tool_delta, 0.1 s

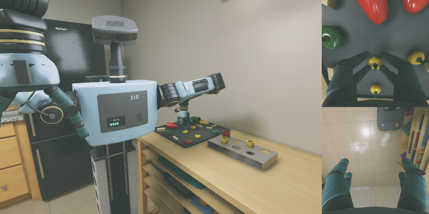R -208 111 265, 0 100 0, 84 0 54, 112, tips 19 -66 131, 19 66 131, -19 66 131, -19 -66 131. L 159 429 1143, 0 100 0, 78 0 62, 20, tips 19 18 132, 19 -19 132, -19 -18 131, -19 18 131. Base. Camera 1330, 0 23 97, 100 1 0

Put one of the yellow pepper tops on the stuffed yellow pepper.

R500500500 L501500499500500500487t500494500i500507500m500506500r500494500 B500500500
